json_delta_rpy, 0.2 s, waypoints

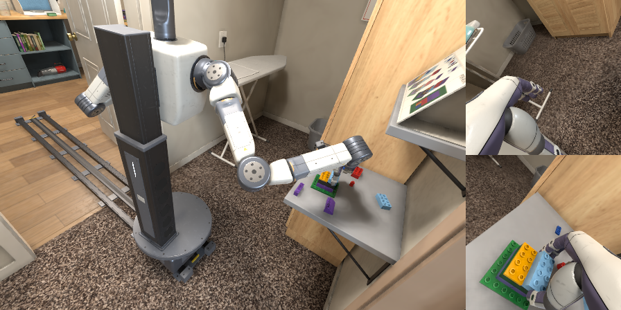R 222 -686 60, 0 -6 -100, 100 5 0, 58, tips 16 13 124, 23 87 128, 5 85 125, -10 43 55, -22 42 50. L 319 301 -11, 0 0 -100, -77 64 0, 96, tips 15 12 123, 21 -106 124, 4 -106 125, -13 -107 122, -28 -104 102. Camera -552 -631 610, 71 37 -60, 53 -85 10

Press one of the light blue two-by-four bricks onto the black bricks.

{"right": {"position": {"x": -0.3, "y": 0.1, "z": -13.3}, "rotation": {"roll": 0.1, "pitch": 0.3, "yaw": 0.0}, "grip": 0.44, "thumb": {"thumb_x": 1.0, "thumb_y": 39.2, "thumb_z": -11.0}, "index": {"index_x": -0.3, "index_y": -9.2, "index_z": 0.4}, "middle": {"middle_x": -0.2, "middle_y": -24.8, "middle_z": -6.0}, "ring": {"ring_x": -0.3, "ring_y": -0.5, "ring_z": 0.4}, "little": {"little_x": 0.5, "little_y": 0.0, "little_z": 0.4}}, "left": {"position": {"x": 0.2, "y": -0.4, "z": -0.2}}}
